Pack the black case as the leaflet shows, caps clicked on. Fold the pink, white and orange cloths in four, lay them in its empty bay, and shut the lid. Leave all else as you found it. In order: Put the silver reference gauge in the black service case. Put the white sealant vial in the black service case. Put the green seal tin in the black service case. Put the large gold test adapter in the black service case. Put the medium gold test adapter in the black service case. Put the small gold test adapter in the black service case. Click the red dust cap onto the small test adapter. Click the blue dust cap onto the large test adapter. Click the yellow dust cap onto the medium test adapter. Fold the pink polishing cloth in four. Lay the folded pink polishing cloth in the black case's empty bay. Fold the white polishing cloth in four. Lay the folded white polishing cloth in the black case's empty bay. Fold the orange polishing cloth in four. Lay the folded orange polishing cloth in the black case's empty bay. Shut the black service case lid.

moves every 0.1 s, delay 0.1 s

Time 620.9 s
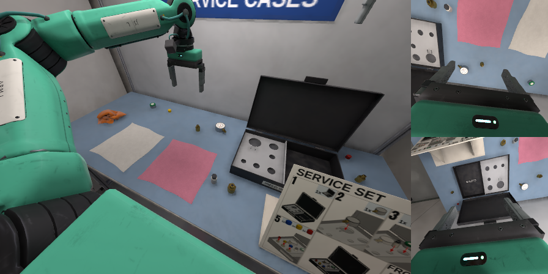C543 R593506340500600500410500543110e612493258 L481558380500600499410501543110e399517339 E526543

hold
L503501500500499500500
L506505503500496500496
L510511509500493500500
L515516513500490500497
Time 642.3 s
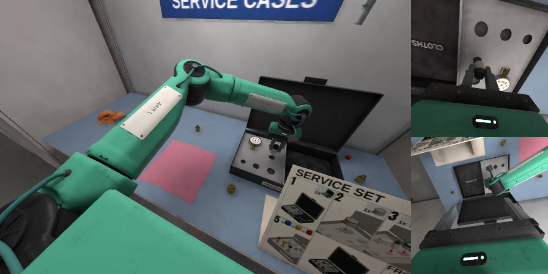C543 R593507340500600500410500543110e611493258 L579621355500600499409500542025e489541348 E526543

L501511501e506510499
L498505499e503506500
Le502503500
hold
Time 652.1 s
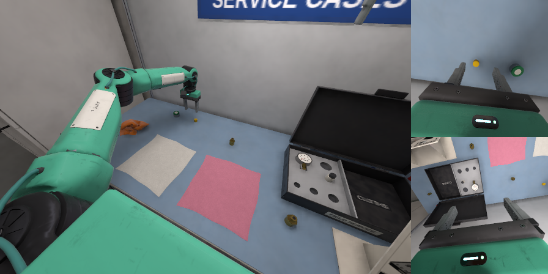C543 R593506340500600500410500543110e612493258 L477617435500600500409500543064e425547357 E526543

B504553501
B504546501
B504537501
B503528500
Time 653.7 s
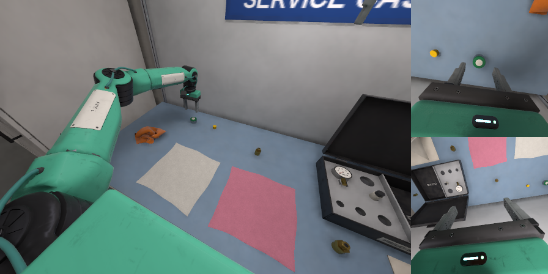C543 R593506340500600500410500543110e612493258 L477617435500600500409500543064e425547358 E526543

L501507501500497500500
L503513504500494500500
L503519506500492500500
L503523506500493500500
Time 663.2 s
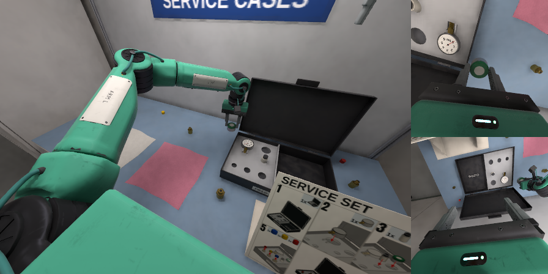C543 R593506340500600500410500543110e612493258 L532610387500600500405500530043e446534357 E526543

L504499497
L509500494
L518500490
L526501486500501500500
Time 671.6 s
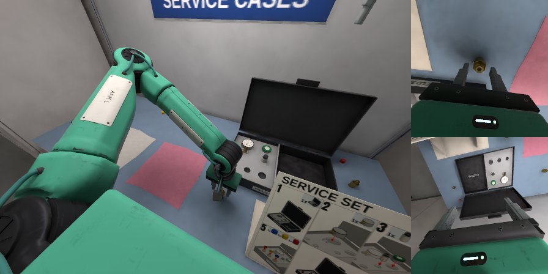C543 R593506340500600500410500543110e611493258 L513634313500600500412500547047e445535358 E526543

L500508499500500500500
L500503499
hold
hold
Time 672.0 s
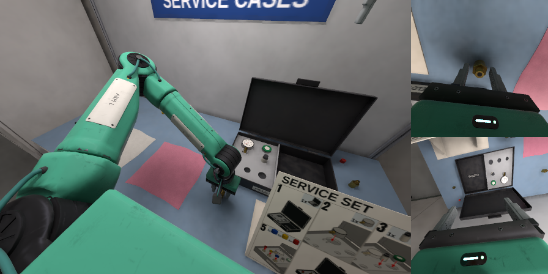C543 R593506340500600500410500543110e611493258 L514636312500600500412500547047e446537358 E526543

L499499500500500500494
hold
L500500499500500500494
L500500499
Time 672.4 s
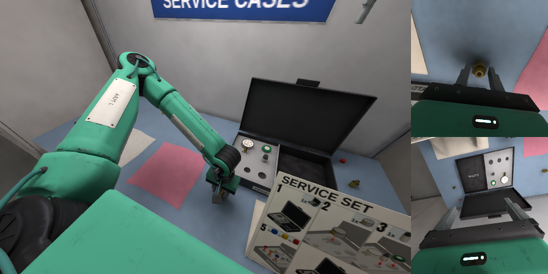C543 R593506340500600500410500543110e611493258 L513636313500600500412500547035e446537358 E526543

L500499499500500500494
hold
L500499499500500500494
hold
hold
L499499499
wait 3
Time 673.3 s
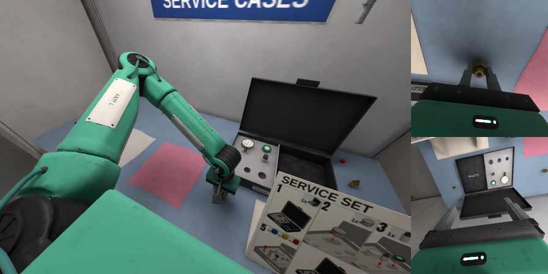C543 R593506340500600500410500543110e611493258 L513637312500600499412500547031e446537358 E526543

L500495499
L500489499
L500480499
L500473499
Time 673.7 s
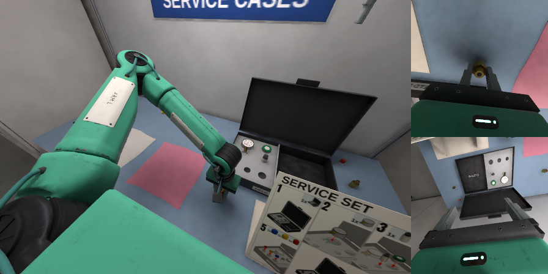C543 R593506340500600500410500543110e611493258 L513632312500600499412500547031e444534357 E526543

L502466501
L505464505e491478493
L513471514500496500500
L521480521501492500500
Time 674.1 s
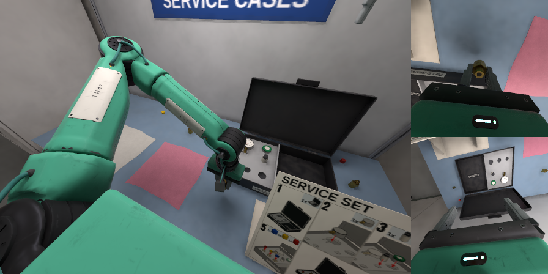C543 R593506340500600500410500543110e612493259 L517618316500600499411500545031e441526355 E526543

L525490525501491500500
L526496527500491499500
L527498527500491499500e515503501
L528497525501491500500
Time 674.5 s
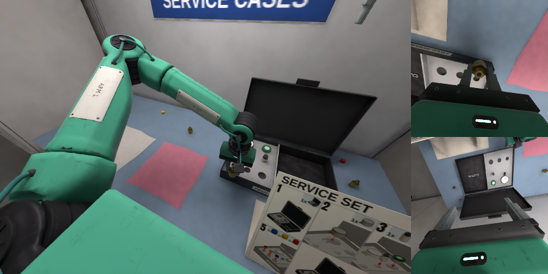C543 R593506340500600500410500543110e612493258 L528616328500600499405500532031e446526355 E526543

L531498519501491500500
L535499513501490499500
L537499504501489499500
L538500496500488500500
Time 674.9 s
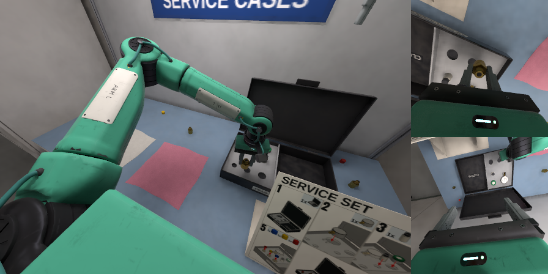C543 R593506340500600500410500543110e612493258 L543616334500600500402500517031e458528354 E526543

L537501491500488500500e540502492
L535502490501489499500
L527508492501492499500
L516515495500495499500
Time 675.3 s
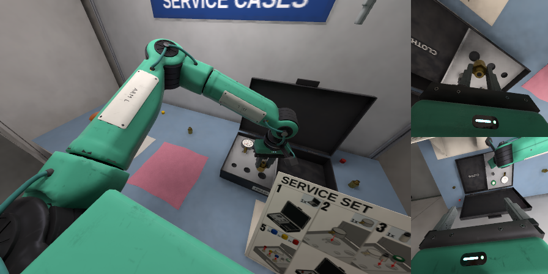C543 R593506340500600500410500543110e611493258 L557617331500600500400500503031e471528352 E526543

L506515498
L501510499
L499504499
hold
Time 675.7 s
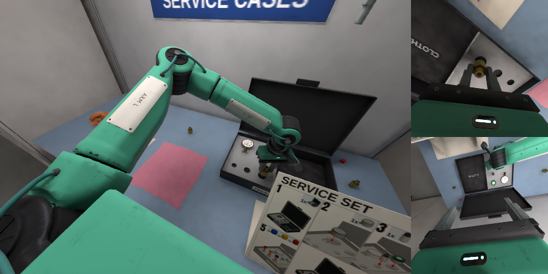C543 R593506340500600500410500543110e611493258 L560623330500600500400500500031e476532351 E526543

hold
hold
hold
L498501499
L497503499
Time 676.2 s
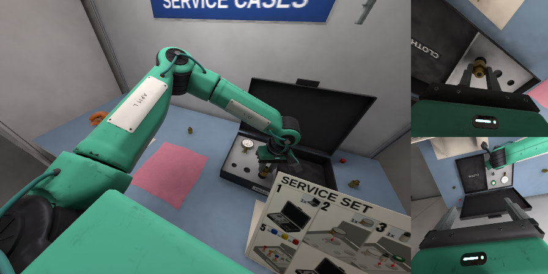C543 R593506340500600500410500543110e611493258 L560624330500600500400500500031e476533351 E526543

L497504499
L498503499
L499503499
L499503499
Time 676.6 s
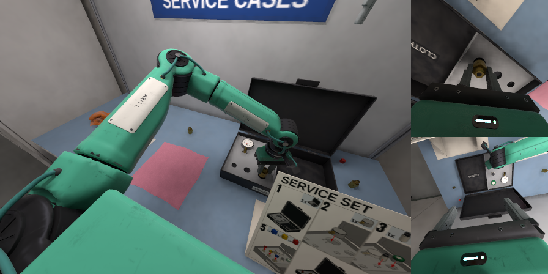C543 R593506340500600500410500543110e611493258 L560626330500600500400500500031e476534352 E526543

L499504500
L499504500
L499503499
L499504499
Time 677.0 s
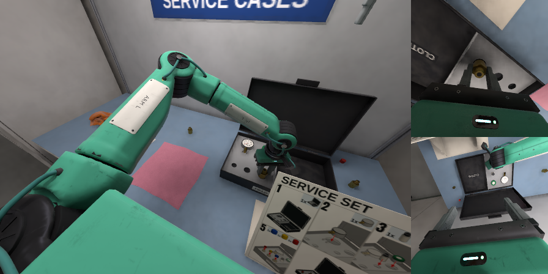C543 R593506340500600500410500543110e611493258 L560628330500600500400500500031e477535352 E526543

L499504499
L499503499
L499503499
L499504499
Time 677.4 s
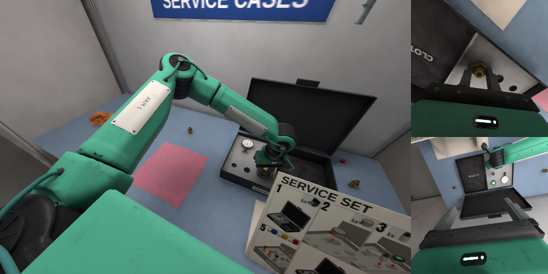C543 R593506340500600500410500543110e611493258 L559630330500600500400500500031e477536352 E526543

L499504500
L499499499
hold
hold
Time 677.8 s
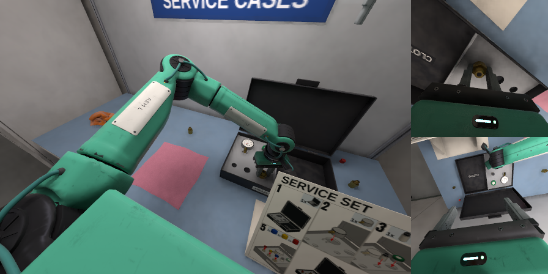C543 R593506340500600500410500543110e611493258 L559631330500600500400500500031e477537352 E526543

hold
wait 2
L499499500500500500515
L499499500500500500511
hold
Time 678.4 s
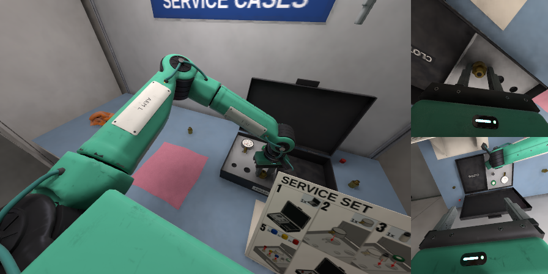C543 R593506340500600500410500543110e611493258 L559631330500600500400500500042e477537352 E526543

hold
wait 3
R499500499 L499497499
Re503498502 L499493499e501495500
Re506494501 L499489499e501491500
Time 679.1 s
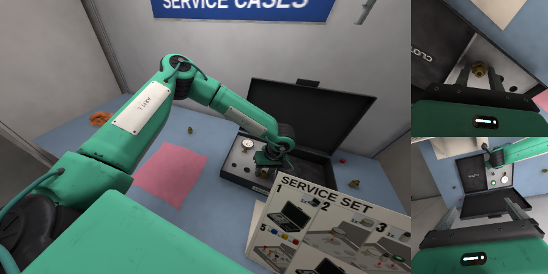C543 R593507340500600500410500543110e611493258 L559630330500600500400500500042e477537352 E526543

Re507492500 L500487499e501489500
Re507492501 L499485499e501488500
Re508491501 L499482499e500485500
Re509489500 L499480499e500483500
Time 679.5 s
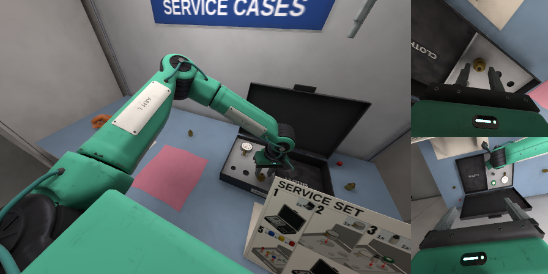C543 R593514340500600500410500543110e616495257 L559631330500600500400500500042e477536352 E526543

Re509488500 L499480499e501482500
Re508488501 L499480499e501482500
Re508489501 L499480500e501483500
Re507490502 L499480500e500484500
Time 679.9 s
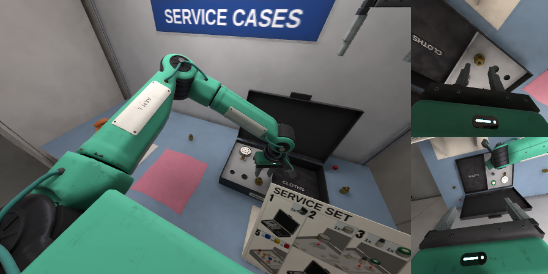C543 R593523340500600500410500543110e620498256 L559631330500600500400500500042e477537352 E526543

Re506490502 L499482499e500485500
Re505491502 L499484499e501487500
Re503493502 L499487499e501490500
R498499499e502496503 L499490499e500493500
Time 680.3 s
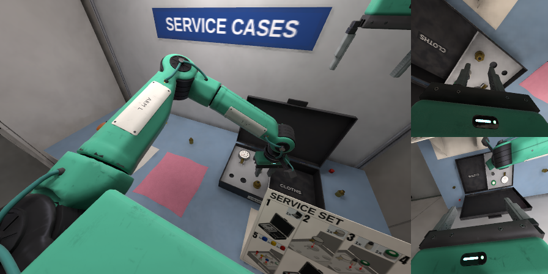C543 R593530340500600500410500543110e622501255 L559631330500600500400500500042e477537352 E526543

Re501498503 L499493500
L499496500
R499498499
hold
hold
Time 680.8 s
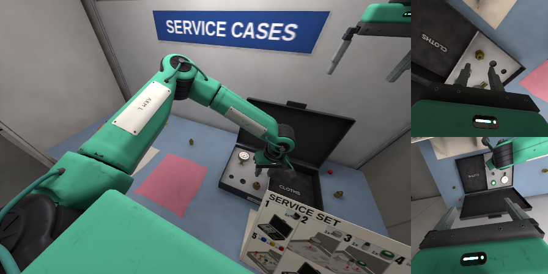C543 R593532340500600500410500543110e623501255 L559631330500600500400500500042e477537352 E526543

hold
R501502498 L495499502
R504507497500500500494 L490499507500499500500
R510515495500501500500 L482498514500498500500
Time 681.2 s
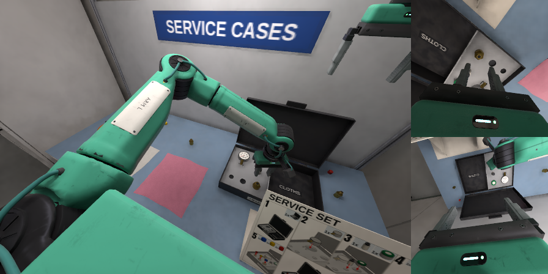C543 R594533340499600500410499543106e624502254 L558631332500600500400500499042e475537353 E526543

R515521493500501500492 L474498520500497500500
R520527491500501500500 L468498526500496500500
R522530490500502500494 L464499529500495500500
R523531490e516515488 L463499530500495500500e463498507
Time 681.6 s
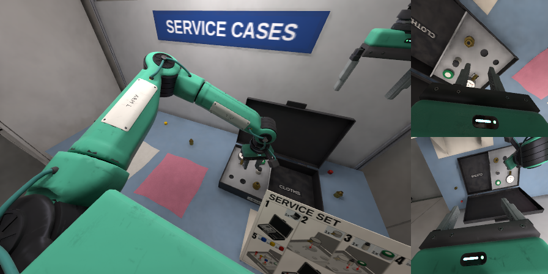C543 R603545336499600500411499545092e632509249 L545630343500600500400500493042e461536356 E526543

R523532490500502499494 L463498529500496500500e464497504
R523531490 L463497529500496500500
R523531490500501500494 L464498530500495500500
R523532490500502500500 L464499530500495501500
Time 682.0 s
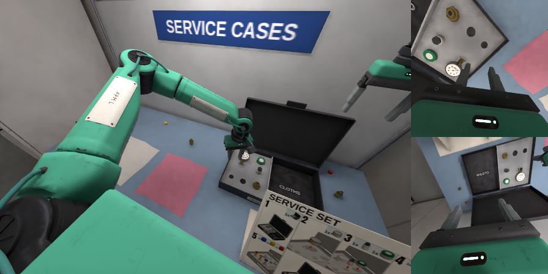C543 R614559333500600500412500547080e639515243 L529630356501600500401501486042e444535358 E526543

R524532490500502500493 L463499530500496501500
R524532490 L464499530501496500500e469502498
R523531490500501500494 L465499531501495500500e471501497
R523531489500502500500 L465500532500495500500e474504497
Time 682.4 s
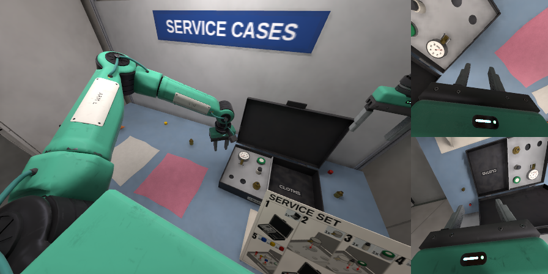C543 R625574329500600500413500549067e645523237 L513630370501600500402501479042e429536357 E526543

R524532490500502499494 L466502532500495500503
R523533491500502499500e507514493 L466503533500495501500
R523532493500502500496e506513495 L466503534500495501500
R523533493e506515496 L467503533500495500500
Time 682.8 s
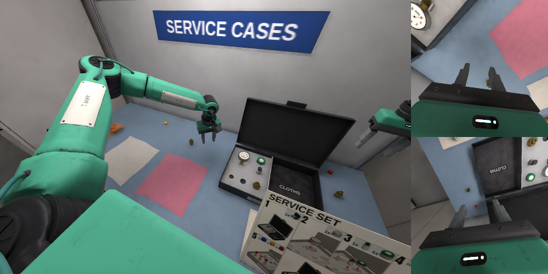C543 R636589325500600500414500551057e649530233 L499631385500600500404500472045e418539355 E526543

R522534494500501500495 L468503533501495500500
R521534496 L468503533501495500500
R521534498500502499496 L467503533500495500503
R520535499 L467503533500494500500
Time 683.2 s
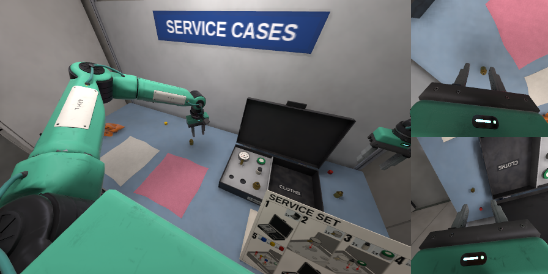C543 R645605324500600500415500553048e651537231 L485633400501600500406500465048e411543353 E526543

R520534499501501500497 L469505532501495500500
R518531499501501500500 L477514523501497500500
R516527499e500510507 L486522513500498501500e502520502
R511518499500501500500 L494520505
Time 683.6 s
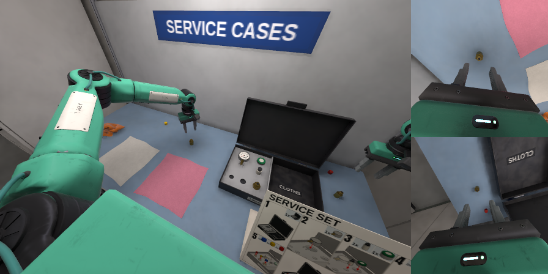C543 R653617324500600500416500554045e652543232 L475638410501600500408501460048e408546353 E526543

R506510499 L498514501501499500500
hold
R500500498
L500499498
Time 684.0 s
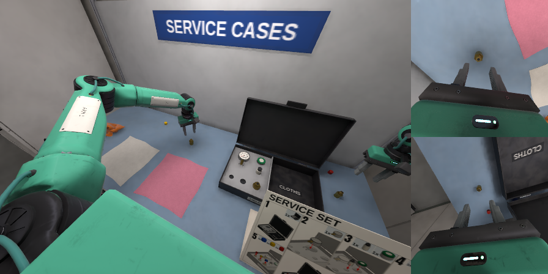C543 R656622324500600500416500555045e652544233 L474643411500600500409500459048e409551353 E526543

hold
hold
hold
hold
R499498498 L499498499
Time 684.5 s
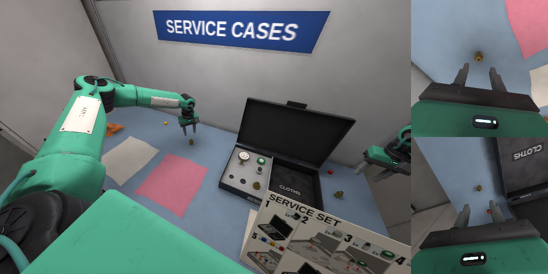C543 R656622324500600500416500555045e652544233 L474643411500600500409500459048e409551354 E526543

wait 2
R499499499
hold
R499501499 L500501499
R500505499 L501504499500501500500
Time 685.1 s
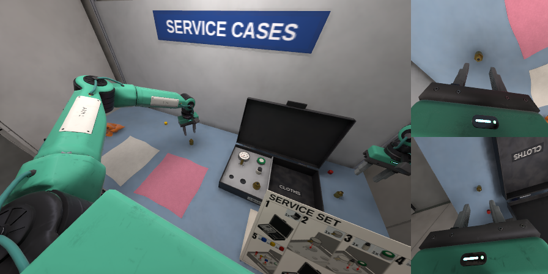C543 R655622324500600500416500555045e652544233 L474643411500600501409500459048e409551353 E526543

R500511499500501500497 L501509499
R500519499 L501515499499502500500
R501524500500502500500 L501521499
R501527500 L502523499500501500500
